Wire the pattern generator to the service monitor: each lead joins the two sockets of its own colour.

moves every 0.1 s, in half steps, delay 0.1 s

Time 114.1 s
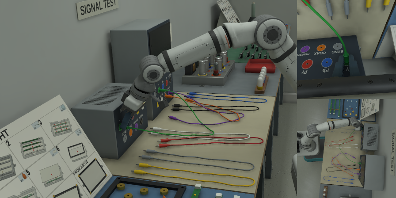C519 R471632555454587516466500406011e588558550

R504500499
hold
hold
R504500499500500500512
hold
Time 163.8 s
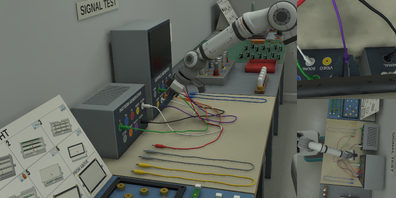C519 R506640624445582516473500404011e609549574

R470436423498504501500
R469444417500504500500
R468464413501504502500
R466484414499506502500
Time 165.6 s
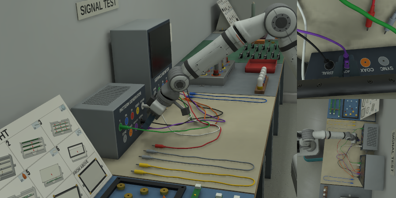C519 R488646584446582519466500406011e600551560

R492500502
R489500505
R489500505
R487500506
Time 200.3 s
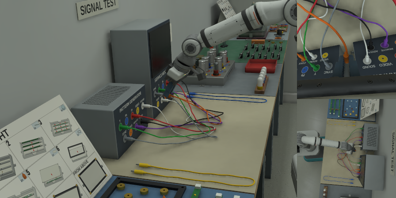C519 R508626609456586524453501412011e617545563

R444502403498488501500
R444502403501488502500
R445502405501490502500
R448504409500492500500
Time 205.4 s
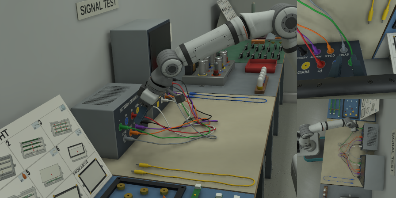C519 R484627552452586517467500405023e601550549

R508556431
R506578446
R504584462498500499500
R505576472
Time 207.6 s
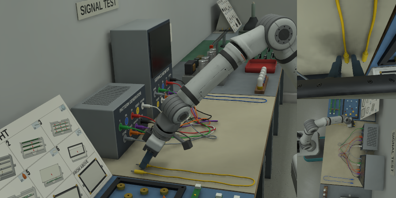C519 R486657532453587516467500405023e591556540

hold
hold
hold
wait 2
R500490500
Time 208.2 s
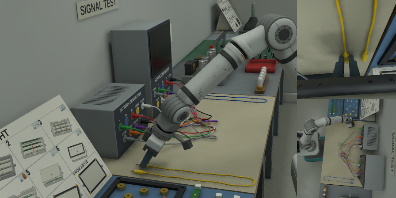C519 R486657532453587516467500406011e591556540

R501476502
R502454506
R503434510
R503412518
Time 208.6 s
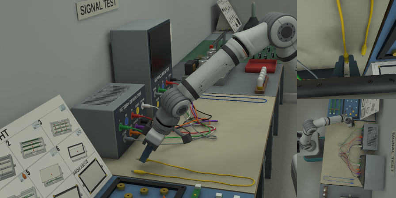C519 R486650533453587516467500405011e593555541

R503402526
R504410538501502502500
R506426550
R507450569
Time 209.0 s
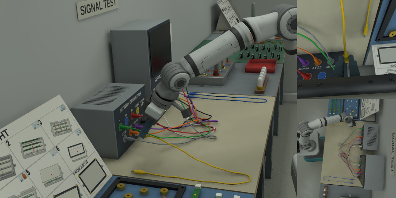C519 R487632540452586517467500406011e601550544

R509470585
R511488599
R510496605502502501500
R511500609
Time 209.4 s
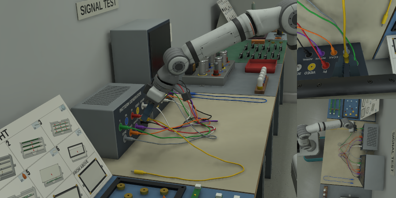C519 R489626558452586516467499406011e606548550

R511502609
R512504603
R510510589
R506522567
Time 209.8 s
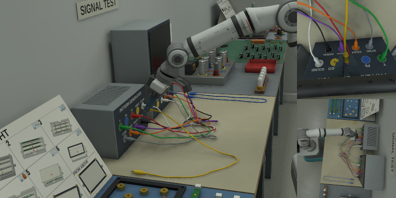C519 R491627580452586517466500406011e608547557

R500532546
R493526527
R488516516
R489506507
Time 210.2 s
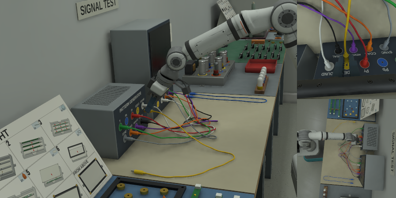C519 R491632589452586518466500406011e605549561

hold
hold
hold
R496498501
R492496502
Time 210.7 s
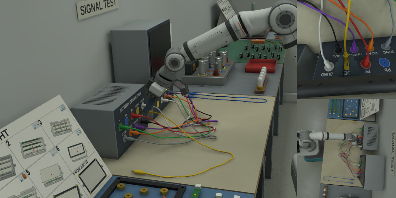C519 R490633590452586518466500406011e604549561

R491496505
R489498505
R487500506
R483500505
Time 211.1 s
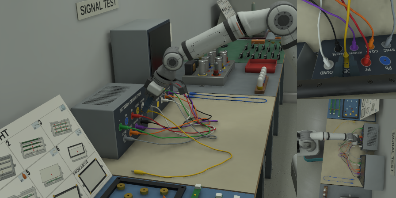C519 R488632590452586518466500406011e602550562

R481498507501500502500
R481498507
R481498505
R479498506
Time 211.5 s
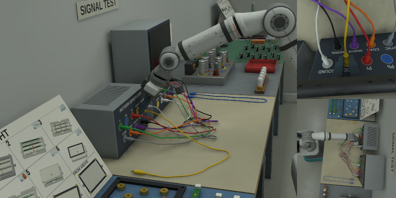C519 R485632591453586517466500406011e599552562

R485498504
hold
R494498502
R502498499
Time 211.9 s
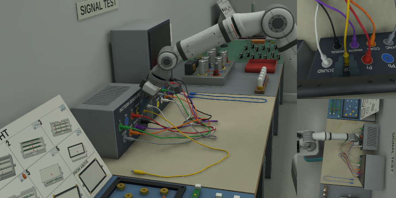C519 R485632592453587517466500406011e598552563

hold
hold
R501498498500500500512
hold
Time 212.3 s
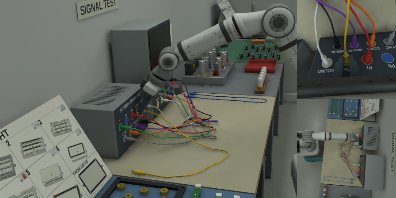C519 R485633592452586518466500406011e599552562

hold
hold
hold
hold
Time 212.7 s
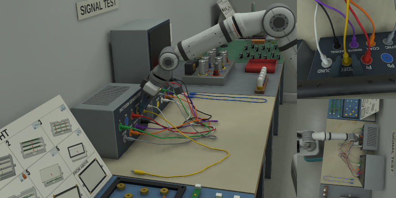C519 R485632591452586518466500406023e599551562

R506492498
R511482495
R513474480
R512472461
R507480436500502500500
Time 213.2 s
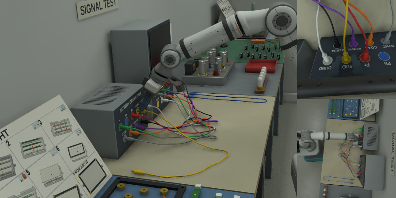C519 R486629590452586518466500406023e602550561

R500486417
R494496402
R492500396499502498500
R492500394
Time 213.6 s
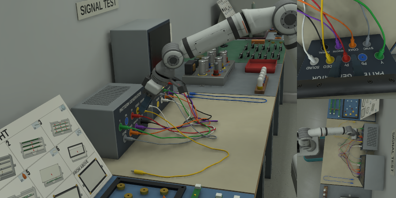C519 R487626573452586518465500406023e604549556

R489502393500502500500
R490506395498502501500
R492514396
R492530405498502499500
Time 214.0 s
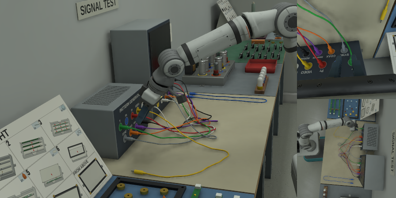C519 R485627551453586519463500407023e602550548

R493550413
R492568425500502500500
R495576435500502500500
R495570445
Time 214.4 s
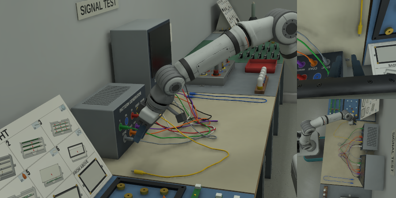C519 R483637532453586520462500408023e596554541

R496558455
R498538469
R499524482
R500510492
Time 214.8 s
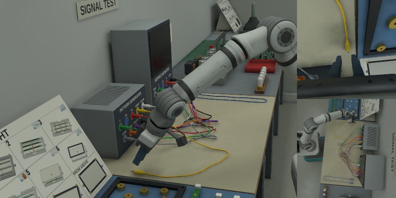C519 R483649523454586520461500408023e590558536

hold
hold
hold
R500504500
R500512500
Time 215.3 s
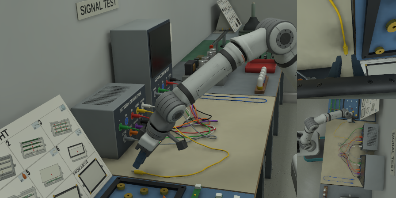C519 R482650521454586520461500408023e590558535

R501524502
R501530502
R501526502
R500516500
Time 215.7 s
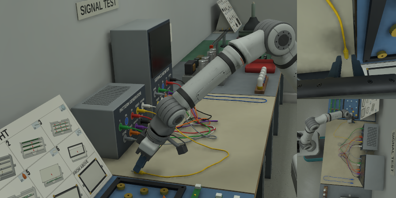C519 R483655522454586520461500408023e588560535

hold
hold
R500500500500500500477
hold
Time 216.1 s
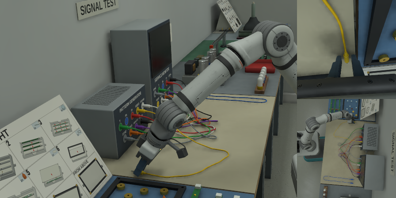C519 R482657522454586520461500408023e587560534

hold
hold
hold
hold
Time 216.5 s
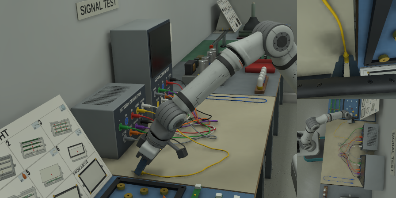C519 R482657522454586520461500408011e587560534

hold
hold
R502490499
R502476501
